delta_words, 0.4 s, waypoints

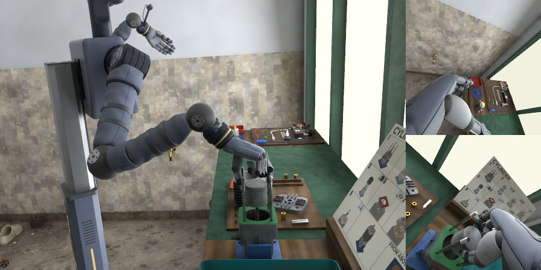R 111 366 848, 12 99 -11, 99 -13 -7, 32, tips 15 14 124, 14 77 125, 6 45 63, -10 43 56, -22 42 51. L -158 21 1868, 82 54 -17, 1 -32 -95, 96, tips 15 12 123, 21 -106 124, 4 -106 125, -13 -107 122, -28 -104 102. Base. Camera 576, -2 26 97, 100 7 0

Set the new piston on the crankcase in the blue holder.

R down 22 close 15t502530493i504470492m500500500r500499500l501500500 L right 0 B500500500
